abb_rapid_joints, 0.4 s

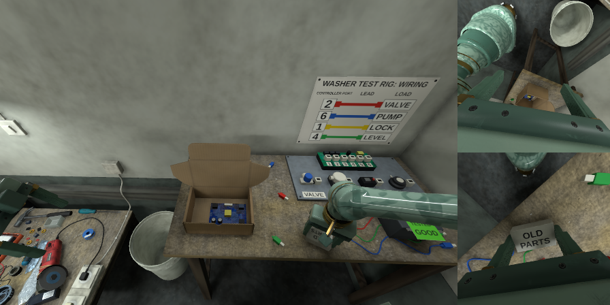R joints 39 74 -72 118 80 -77 111, 309 -355 23, 1 1 -100, 66 75 1, 73. L joints 39 66 -31 105 129 -109 -27, 418 333 206, 0 -42 -91, 100 0 0, 110. Torso joints 391. Base. Head -13 42. Camera 129 -19 614, 72 -17 -67, -23 -97 0
T_ROB_R: MoveAbsJ [38.7,74.2,-72.1,118.3,80.4,-76.8,111.1], vmax, fine, tool0;
T_ROB_R: g_MoveTo 72.8;
T_ROB_L: MoveAbsJ [39.3,65.8,-30.6,104.7,129.2,-108.7,-26.7], vmax, fine, tool0;
T_ROB_L: g_MoveTo 110.0;
Set_torso [391.2];
Set_base [0.0,0.0,0.0];
Set_head [-13.3,42.4];

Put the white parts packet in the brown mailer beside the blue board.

T_ROB_R: MoveAbsJ [46.7,75.2,-68.1,124.2,92.6,-90.2,112.6], vmax, fine, tool0;
T_ROB_R: g_MoveTo 64.3;
T_ROB_L: MoveAbsJ [39.4,65.7,-30.7,104.5,129.2,-108.8,-26.6], vmax, fine, tool0;
Set_base [0.0,0.1,0.0];
Set_head [-13.2,42.4];
